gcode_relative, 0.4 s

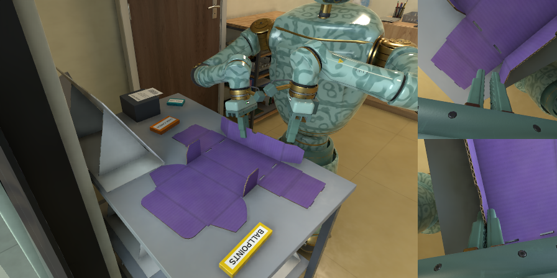R 504 -42 45, 8 26 -96, 100 1 9, 3. L 533 128 122, 8 -2 -100, -82 -57 -6, 10. Base. Camera 1159 381 534, -62 -55 -55, -66 75 0

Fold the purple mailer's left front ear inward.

T1 G91 G1 X0.2 Y-0.2 Z-2.0 A0.0 B0.0 C0.0 S0.0
T2 G91 G1 X-65.3 Y2.5 Z-6.5 A0.5 B2.8 C-23.6 S0.0
